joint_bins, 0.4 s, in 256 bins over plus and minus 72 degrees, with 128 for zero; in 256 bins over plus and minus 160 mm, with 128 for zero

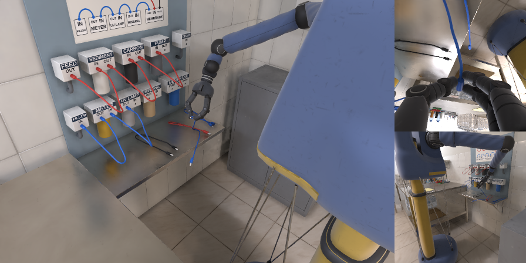R joints 78 45 -104 99 -46 21 -57, 685 -105 951, -20 60 -77, -94 -35 -3, 7, tips 0 -16 176, 15 12 178, -15 15 178. Torso joints 896. Base. Camera -124 678 1644, 58 -58 -57, -69 -73 4

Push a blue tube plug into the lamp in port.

126 131 132 130 132 129 134 0 128 128 128 128 128 128 128 128 128 128 128 128 128
